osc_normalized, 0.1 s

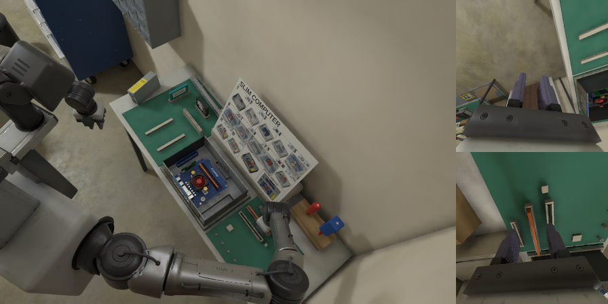R 403 -512 70, 0 0 -100, -91 42 0, 50. L 390 230 202, 0 -1 -100, 50 -87 1, 24. Base. Camera 46 -431 1254, 42 15 -90, 47 -88 8

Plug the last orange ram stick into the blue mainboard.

[0.023, 0.055, -0.034, 0.000, 0.000, 0.000, 0.62, 0.000, 0.000, 0.000, 0.000, 0.000, 0.000, 0.48, 0.000, 0.000, 0.000]
